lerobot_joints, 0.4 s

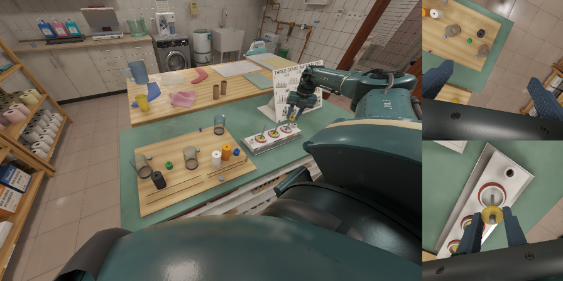R joints 90 79 -109 44 -76 77 18, 350 -717 128, -1 1 -100, -82 -58 0, 30. L joints 150 3 -120 56 151 -107 47, 415 29 569, 0 0 -100, 0 100 0, 110. Torso joints 492. Base. Head -34 46. Camera 95 -45 562, 58 -39 -72, -57 -82 0
{"right_j1.pos": 89.7, "right_j2.pos": 78.9, "right_j3.pos": -109.3, "right_j4.pos": 44.2, "right_j5.pos": -75.7, "right_j6.pos": 77.2, "right_j7.pos": 18.2, "right_grip.pos": 27, "left_j1.pos": 149.6, "left_j2.pos": 2.6, "left_j3.pos": -119.9, "left_j4.pos": 56.0, "left_j5.pos": 151.3, "left_j6.pos": -107.5, "left_j7.pos": 46.7, "left_grip.pos": 100, "t1.pos": 492.4, "forward.pos": 0.0, "left.pos": 0.0, "turn_left.pos": 0.0, "pan.pos": -34.4, "tilt.pos": 45.8}

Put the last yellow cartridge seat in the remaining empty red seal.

{"right_j1.pos": 79.5, "right_j2.pos": 75.5, "right_j3.pos": -109.8, "right_j4.pos": 40.3, "right_j5.pos": -67.9, "right_j6.pos": 70.1, "right_j7.pos": 15.7, "right_grip.pos": 24, "left_j1.pos": 149.6, "left_j2.pos": 2.7, "left_j3.pos": -119.9, "left_j4.pos": 56.1, "left_j5.pos": 151.3, "left_j6.pos": -107.5, "left_j7.pos": 46.7, "left_grip.pos": 100, "t1.pos": 492.3, "forward.pos": -0.1, "left.pos": -0.1, "turn_left.pos": 0.0, "pan.pos": -34.3, "tilt.pos": 45.7}
